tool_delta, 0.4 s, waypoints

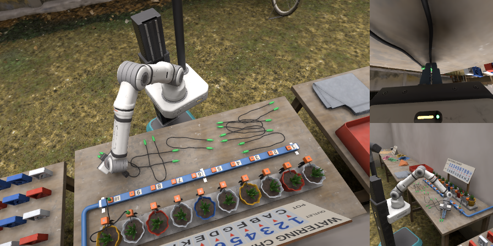R -455 949 370, -60 71 36, -50 1 -86, 3. Base. Camera 969, -4 85 52, 100 5 0

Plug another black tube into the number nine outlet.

R501510501498500497497 B500500500
